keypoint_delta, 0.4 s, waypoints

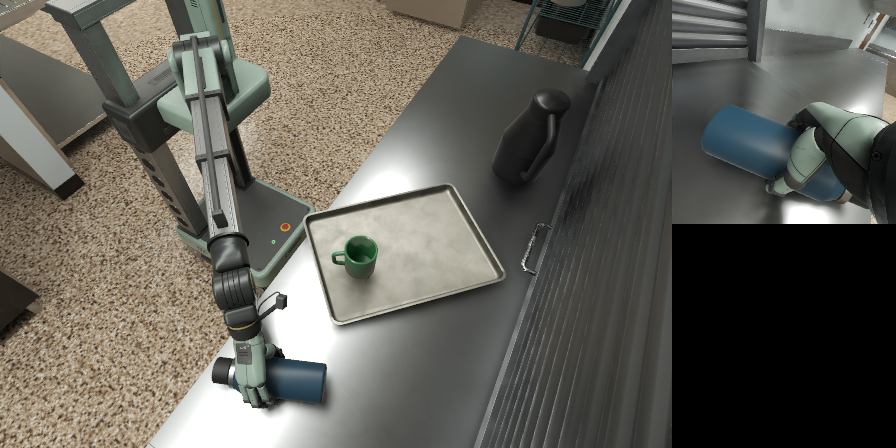R -137 849 191, 31 95 -4, -12 0 -99, 72, tips 15 3 124, 21 91 125, 4 91 125, -12 90 122. Camera 886, -1 82 57, 100 1 0

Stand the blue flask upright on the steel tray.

R505485502496501484500500514t502538495i500477499m500490499r500495500
